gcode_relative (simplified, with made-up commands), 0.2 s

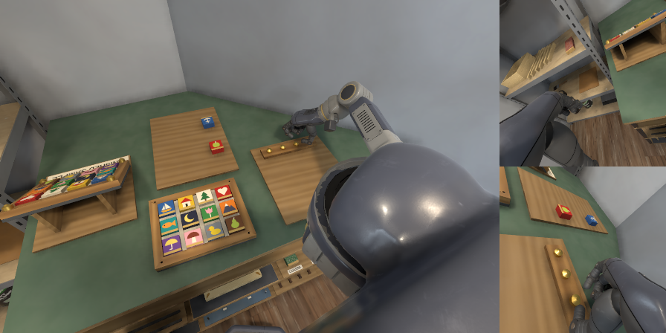R 418 -579 38, 7 3 -100, 94 33 7, 16, tips 17 25 107, 17 68 107, 6 43 74, -10 40 66, -22 39 60. L 374 340 204, 0 0 -100, -100 0 0, 96, tips 15 12 123, 21 -106 124, 4 -106 125, -13 -107 122, -28 -104 102. Base. Head -43 49. Camera 89 -54 590, 48 -45 -76, -68 -73 0

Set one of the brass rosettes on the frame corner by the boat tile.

T1 G91 G1 X0.2 Y0.2 Z-1.1 A0.0 B0.0 C0.0 S16.1
